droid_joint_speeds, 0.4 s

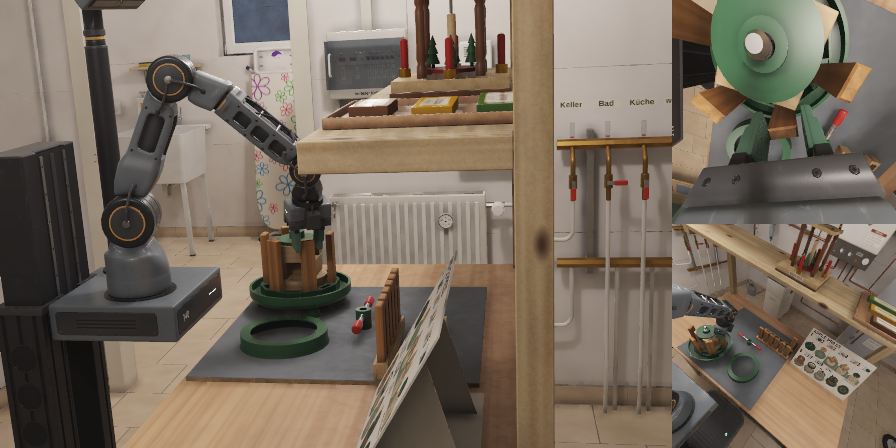R joints -13 15 118 18 53 -119, 414 127 178, -12 22 -97, 87 50 0, 40. Torso joints 585. Base. Camera 874 -1728 657, -20 95 -22, 98 19 -6

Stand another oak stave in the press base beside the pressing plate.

[0.00, -0.06, -0.02, -0.02, 0.08, 0.03, 0.58, 0.001, 0.000, 0.000, 0.000]
